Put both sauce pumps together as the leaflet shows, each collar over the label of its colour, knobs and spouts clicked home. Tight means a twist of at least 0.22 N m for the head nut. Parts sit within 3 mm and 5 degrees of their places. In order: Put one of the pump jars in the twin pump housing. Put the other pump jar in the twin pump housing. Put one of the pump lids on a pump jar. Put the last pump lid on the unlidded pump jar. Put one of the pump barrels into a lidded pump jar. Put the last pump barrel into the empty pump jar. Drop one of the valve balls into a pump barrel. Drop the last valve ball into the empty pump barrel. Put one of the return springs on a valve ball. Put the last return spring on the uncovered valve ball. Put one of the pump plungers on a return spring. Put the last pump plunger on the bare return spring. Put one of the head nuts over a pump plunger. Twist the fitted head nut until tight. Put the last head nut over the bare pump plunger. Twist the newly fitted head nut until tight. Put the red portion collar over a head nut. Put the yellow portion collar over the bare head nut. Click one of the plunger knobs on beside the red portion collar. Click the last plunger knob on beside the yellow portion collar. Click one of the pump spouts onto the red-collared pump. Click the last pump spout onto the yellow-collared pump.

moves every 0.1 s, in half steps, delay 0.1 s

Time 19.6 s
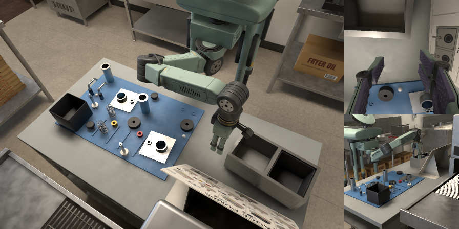C554 R534682351500600500441500419059e472646412

R395520527
R398522523501498502500
R404524519501496502500e464514561
R414524515e474500561
R426524512e479504551
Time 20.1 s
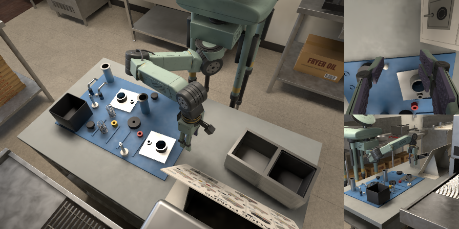C554 R507687358500600501443501418059e458653430

R441524509
R463520503
R481516501
R493508500
hold
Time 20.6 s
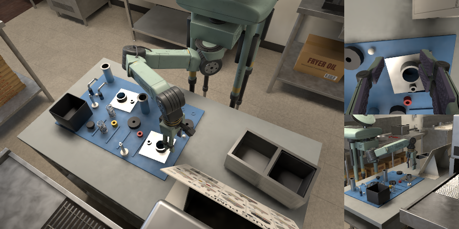C554 R494693360500600501443501418059e455655438

R500500500
hold
hold
B500494500
B499485500
B499476500
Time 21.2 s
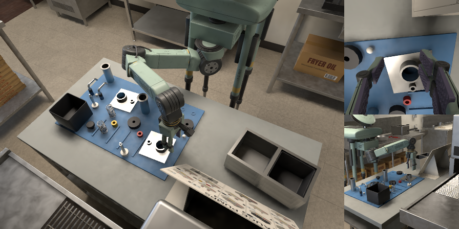C554 R493694361500600501443501418059e454655438

B500471500
B500472500
R499500498500498500500 B500478500
R502500499 B500488500
hold
